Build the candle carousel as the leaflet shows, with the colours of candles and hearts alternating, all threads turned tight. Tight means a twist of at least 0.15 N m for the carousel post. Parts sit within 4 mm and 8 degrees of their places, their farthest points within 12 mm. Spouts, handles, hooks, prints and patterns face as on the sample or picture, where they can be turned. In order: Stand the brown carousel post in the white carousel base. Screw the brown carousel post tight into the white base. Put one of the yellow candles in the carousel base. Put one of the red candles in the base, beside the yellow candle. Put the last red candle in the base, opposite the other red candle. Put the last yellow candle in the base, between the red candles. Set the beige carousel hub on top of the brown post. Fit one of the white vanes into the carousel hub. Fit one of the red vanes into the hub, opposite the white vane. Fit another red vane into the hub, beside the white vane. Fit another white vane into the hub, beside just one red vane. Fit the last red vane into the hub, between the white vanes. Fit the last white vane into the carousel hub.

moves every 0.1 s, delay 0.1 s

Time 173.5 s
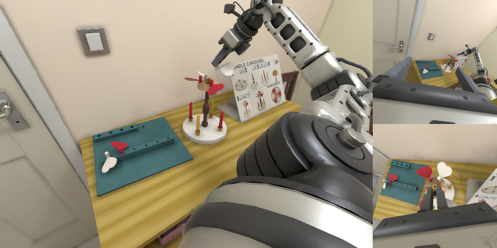C537 R524545399452581535560501580010e579539326 L412497234509517598598480495110e397559176 E442537

R502511501
hold
hold
hold
R500505500
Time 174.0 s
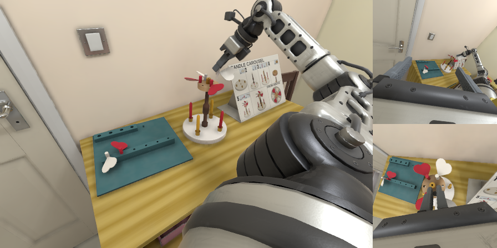C537 R525549399452581533558501581010e580540325 L412497234509517598598480495110e397559176 E442537

R500510501
R501512501
R500511500
R500510500
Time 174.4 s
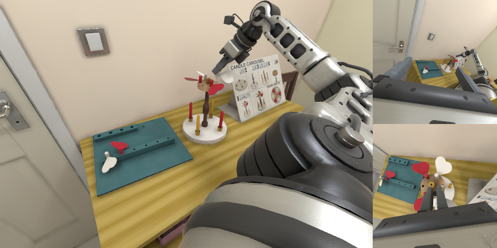C537 R525552400452581533558501581010e581540324 L412497234509517598598480495110e397559176 E442537

R500510500
R500509500
R500508500
R500506500
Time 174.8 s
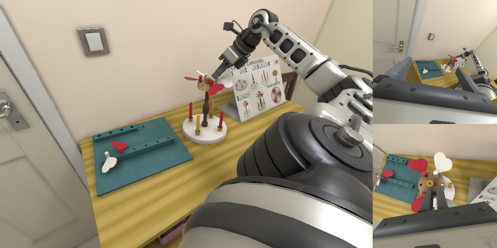C537 R525556400452581533558501581010e582541323 L412497234509517598598480495110e397559176 E442537

hold
hold
hold
R500505500
R500508500499500499500
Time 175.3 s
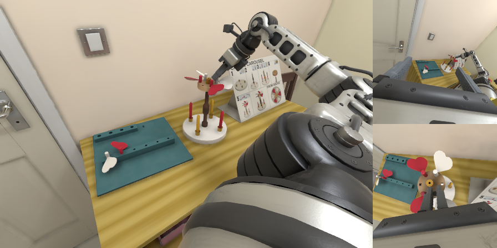C537 R525558400451581533558501581010e583541322 L412497234509517598598480495110e397559176 E442537

R500511500
R500511501
hold
R500509501498500499500
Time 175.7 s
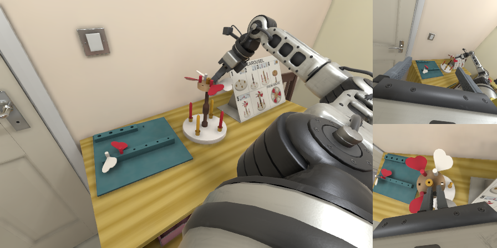C537 R525559400451581534558501581010e583541322 L412497234509517598598480495110e397559176 E442537

hold
hold
R500505500499500499500
R500502500500500499510
R500502501500500500509
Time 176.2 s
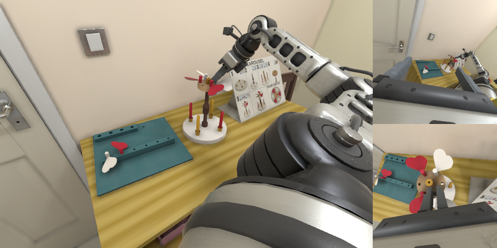C537 R525559400452581534558501581011e583541322 L412497234509517598598480495110e397559176 E442537

hold
R500499500
R500498499
R502492499e498502502
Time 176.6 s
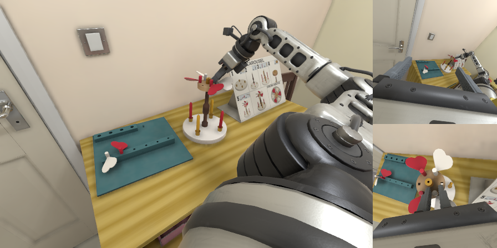C537 R525560400451581534558501581019e583541321 L412497234509517598598480495110e397558176 E442537

R504485497e497501504
R504477495e497499504
R504474493500500500507
R499477491
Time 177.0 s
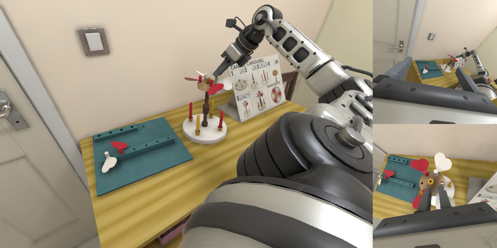C537 R526552398451581534558501581024e583541322 L412497234509517598598480495110e397559176 E442537

R493483489
R486490487
R481497485501499500500
R475503483
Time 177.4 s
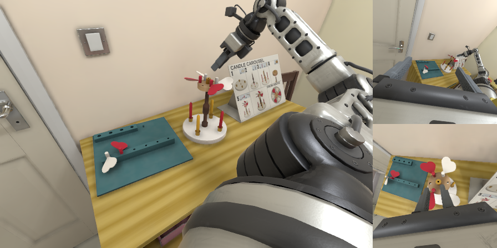C537 R523546393451581534558501581026e582540323 L412497234509517598598480495110e397559176 E442537

R471508482
R465514481500500501500e500503500
R461519480e499503501
R459523479500499501500e496500504
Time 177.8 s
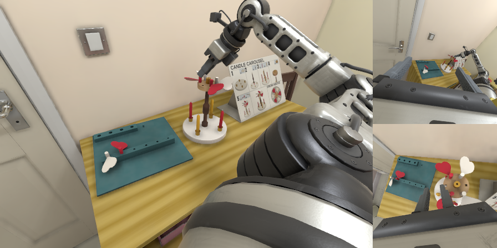C537 R509550385451580535558500582026e583540322 L412496234509517598598480495110e397558176 E442537

R458525479501499501500
R458527479501499501500
R458527480
R458528481500499501500
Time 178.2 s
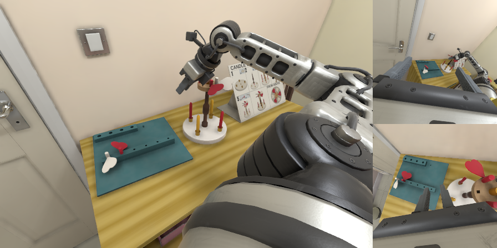C537 R492561376450579535557500582026e581539324 L412497234509517598598480495110e397559176 E442537

R458529481
R459529481
R459528481501500501500
R459528481501499501500
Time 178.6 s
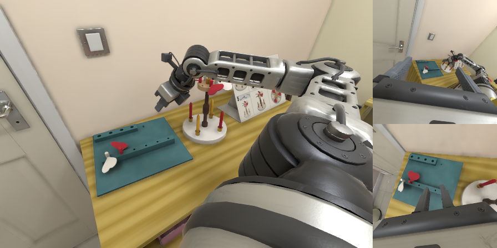C537 R474573368449579535557500582026e573536332 L412497234509517598598480495110e397559176 E442537

R459528481
R459529481500499501500
R459529482501500501500
R461528483501500501500
